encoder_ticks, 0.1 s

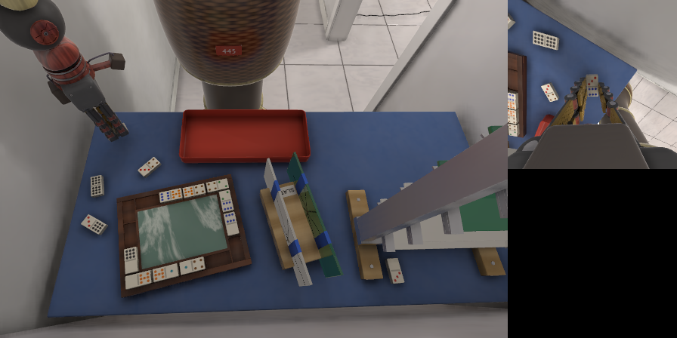R joints 42 27 48 98 3 6 15, 346 -282 817, 1 0 -100, -87 -50 -1, 24. Torso joints 355. Base. Camera 719 15 1374, -41 5 -91, 5 100 4
2527,2356,2597,3163,2085,2118,2218,24,355,0,0,2048

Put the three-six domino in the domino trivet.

2469,2358,2569,3160,2053,2150,2352,14,355,0,0,2048
